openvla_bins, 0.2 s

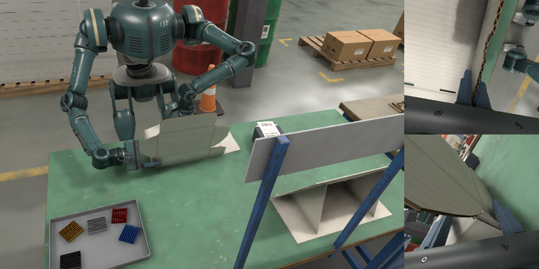R -175 72 1160, 89 -7 45, 13 99 -10, 68. L -77 -10 1343, -8 77 64, -33 -62 71, 3. Base. Camera 1679, 9 -76 -65

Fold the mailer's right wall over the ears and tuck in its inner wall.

127 125 131 124 135 137 130 128 128 128 128 128 128 1 128 128 128
